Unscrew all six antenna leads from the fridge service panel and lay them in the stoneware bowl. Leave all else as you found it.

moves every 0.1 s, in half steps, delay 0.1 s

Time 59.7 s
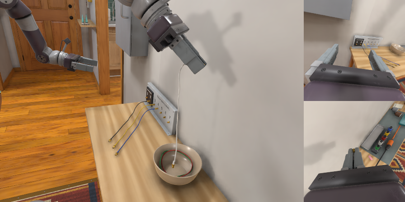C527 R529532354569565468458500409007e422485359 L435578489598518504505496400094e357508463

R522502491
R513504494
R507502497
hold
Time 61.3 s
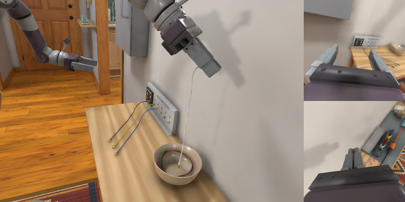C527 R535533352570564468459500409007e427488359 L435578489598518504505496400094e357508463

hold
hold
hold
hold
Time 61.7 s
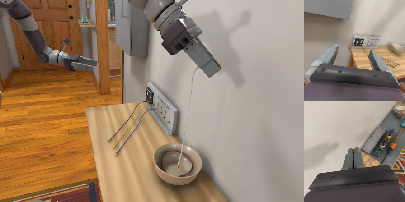C527 R535533352570564468459500409007e427488359 L435578489598518504505496400094e357508463

hold
R494520497
R493542495
R493560491
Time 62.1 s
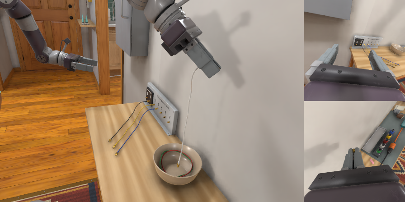C527 R535534352570564468459500409007e427488359 L435578489598518504505496400094e357508463

R502568486
R520566479
R538560476
R551558482
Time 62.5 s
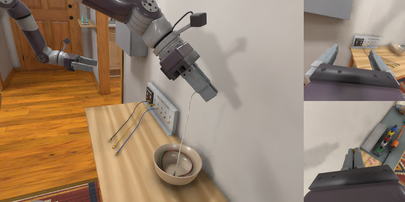C527 R536548349570564468458500409007e430493358 L435578489598518504505496400094e357508463

R554554490
R542552515
R524554540
R505550558
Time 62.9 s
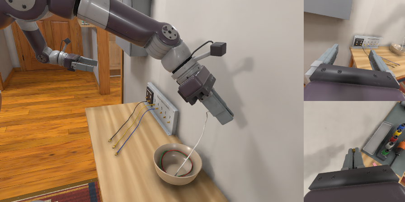C527 R547560347569565468458500409007e441504359 L435578489598518504505496400094e357508463

R492548565
R481546566
R473546565502498500500
R464550561502498502500
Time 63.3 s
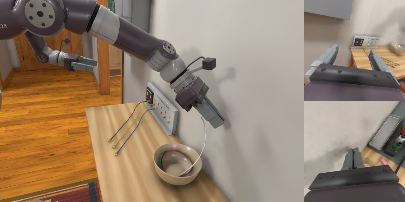C527 R547571360570564468458500409007e443511366 L435578489598518504505496400094e357508463

R457552556501500504500
R447554540503500507500
R440556523503500507500
R437556500503500507500
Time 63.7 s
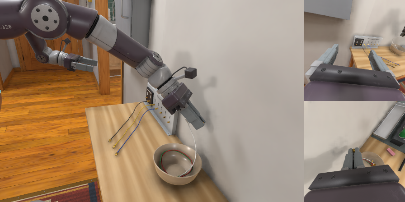C527 R539582372568566470459500409007e440513372 L435578489598518504505496400094e357508463

R438558482505500509500
R443560467504500511500
R452562456504500513500
R468564448507502517500
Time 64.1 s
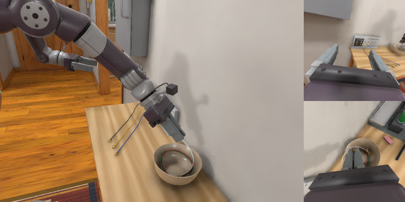C527 R526594370565571472459501409007e436512370 L435578489598518504505496400094e357508463

R484566447509500522500
R503566456509500522500
R515560468509500520500
R521550481508500515500
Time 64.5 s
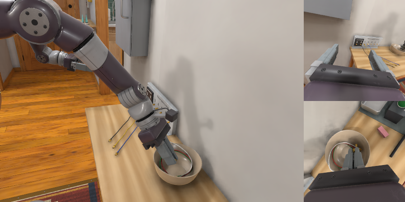C527 R522608360554581476459500409007e441515364 L435578489598518504505496400094e357508463

R518536489504500511510
R509518495503500507509
hold
R498500500
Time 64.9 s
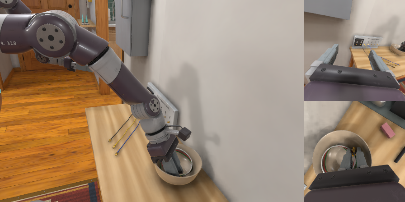C527 R526616357545587480458501409016e449521362 L435578489598518504505496400094e357508463

hold
hold
hold
hold
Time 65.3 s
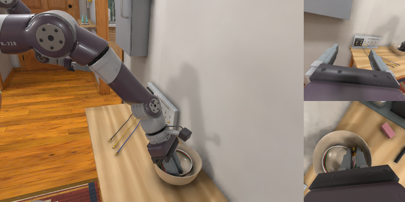C527 R526616357545587480458501409016e449521362 L435578489598518504505496400094e357508463

hold
hold
hold
hold
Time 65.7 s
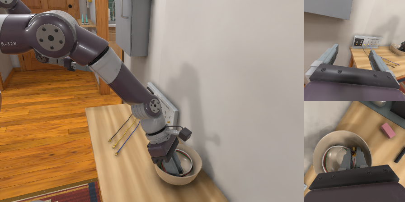C527 R526616357546587480459501409016e449521362 L435578489598518504505496400094e357508463

hold
hold
hold
R496480501498500498500
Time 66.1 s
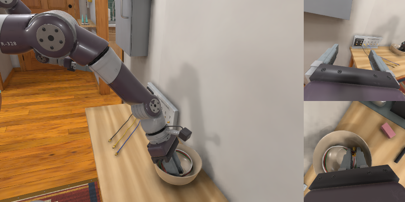C527 R526616357546587480458501409016e449521362 L435578489598518504505496400094e357508463

R491458503
R482440513497496493500
R471432528496490487500
R464434551495484483500
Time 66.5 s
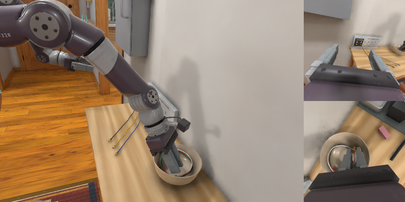C527 R524608358548585479460501409016e445514363 L435578489598518504505496400094e357508463

R458440572493478481500
R463452591495476481500
R470466600497474483500
R479482608496474485500
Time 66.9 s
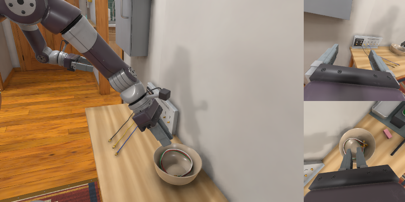C527 R517595373562576484474501403016e432505368 L435578489598518504505496400094e357508463

R484494611498474486500
R488504612500474486500
R490508614500474488500
R490514614500474490500
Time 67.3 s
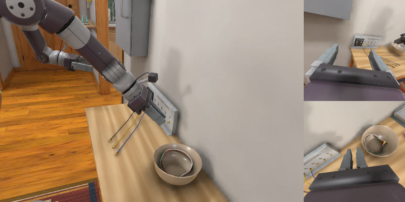C527 R515592397572569495493500400016e426509376 L435578489598518504505496400094e357508463

R488516614501474492500
R482516611503474494500
R478514610503474496500
R472516611502472498500
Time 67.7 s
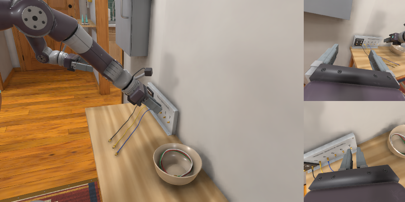C527 R513595422576565509511500401016e425516385 L435578489598518504505496400094e357508463

R472524609504470501500
R481536592506474501500
R491548569508480501500
R501554545512488504500
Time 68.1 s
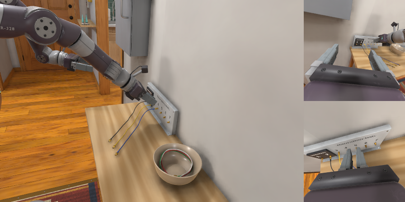C527 R509600445573564524530502405016e425523394 L435578489598518504505496400094e357508463

R508554526515496506500
R510544512515498504500
R507532505512498504500
R502518502
